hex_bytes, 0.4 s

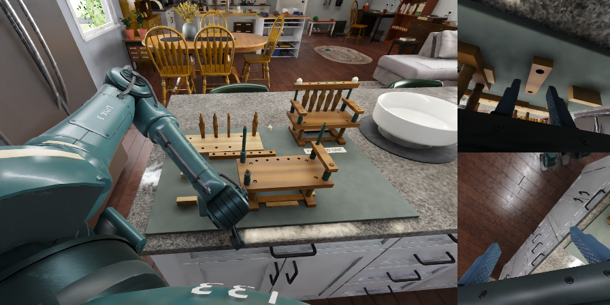R 450 94 -30, 0 100 0, -81 0 59, 110. L -24 458 329, -11 77 63, -99 0 -16, 41. Base. Head 36 41. Camera 501, 0 65 76, 100 0 0

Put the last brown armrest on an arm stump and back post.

80080080080080080000085980186A8008008009FA800800800800800
